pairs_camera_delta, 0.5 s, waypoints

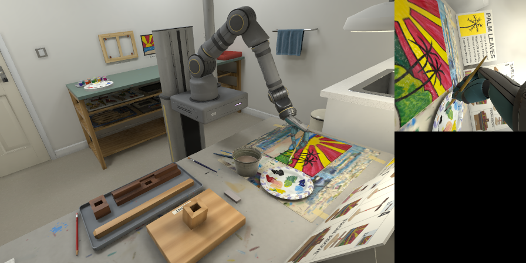R 380 58 851, -19 98 7, 81 20 -55, 0, tips 13 35 105, 17 44 105, 4 46 106. Base. Camera 551, -10 -89 -45

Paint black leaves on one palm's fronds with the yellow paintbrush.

position x=+88 y=-39 z=+67 rotation rx=-1.0 ry=-8.3 rz=-4.1 thumb thumb_x=-2 thumb_y=+5 thumb_z=-2 index index_x=+0 index_y=-2 index_z=-1 middle middle_x=+0 middle_y=-5 middle_z=-2 | base forward=+0 left=+0 turn_left=+0.0
